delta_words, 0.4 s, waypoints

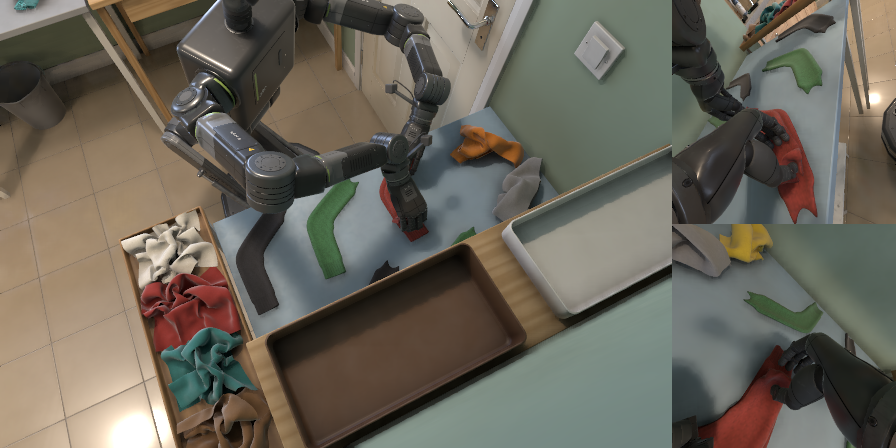R 166 1010 461, 0 100 0, 53 0 -85, 32, tips 15 24 124, 21 70 125, 4 71 126, -12 71 122, -28 73 109. L 153 1020 628, -2 100 -5, 45 5 89, 36, tips 15 -21 124, 21 -72 125, 4 -72 125, -13 -73 122, -28 -76 109. Base. Camera 1043, -3 92 40, 100 3 0

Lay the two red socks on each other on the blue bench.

R down 4 close 1t500502500i500498500m500497500r500497500l500497500 L down 5 away 1 tipaway 0 open 2t500503500i500497500m500497500r500497500l500498500 B500500500
